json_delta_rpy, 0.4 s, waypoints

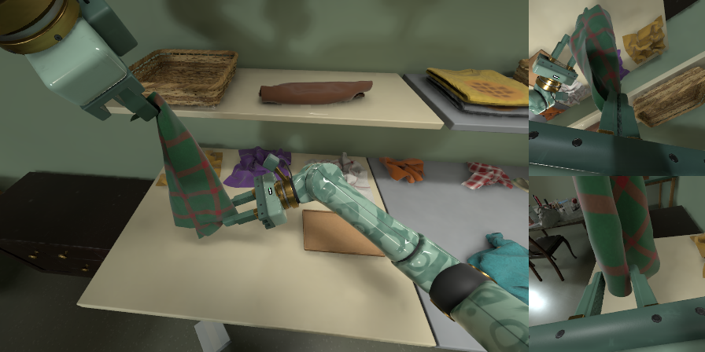R 389 112 1019, -21 91 -36, 98 22 0, 35. L 368 187 1277, 53 0 -85, 60 71 38, 2. Base. Head 6 46. Camera 136 8 1406, 69 7 -72, 10 -100 0

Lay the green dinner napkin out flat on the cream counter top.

{"right": {"position": {"x": -1.0, "y": 0.0, "z": 0.6}, "rotation": {"roll": 0.0, "pitch": 0.1, "yaw": 0.0}, "grip": 0.18}, "left": {"position": {"x": -0.1, "y": -0.1, "z": 0.1}, "grip": 0.05}}
